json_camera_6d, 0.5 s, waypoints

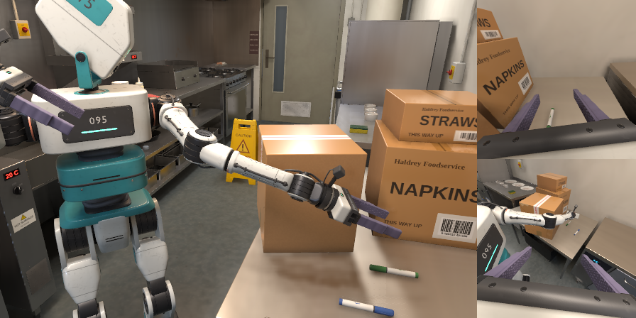R -386 -92 786, 77 48 41, 25 37 -90, 128. L 404 172 909, 92 37 7, -8 35 -93, 86. Camera 695, 0 -93 -36
{"right": {"position": [-0.386, -0.092, 0.786], "rotation": [0.585, -0.795, -0.164, 0.247, 0.367, -0.897], "gripper": 0.128}, "left": {"position": [0.404, 0.172, 0.909], "rotation": [0.372, -0.857, -0.356, -0.078, 0.354, -0.932], "gripper": 0.086}}

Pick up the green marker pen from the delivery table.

{"right": {"position": [-0.386, -0.091, 0.786], "rotation": [0.585, -0.794, -0.165, 0.247, 0.368, -0.896], "gripper": 0.128}, "left": {"position": [0.412, 0.149, 0.932], "rotation": [0.440, -0.841, -0.315, 0.018, 0.359, -0.933], "gripper": 0.086}}
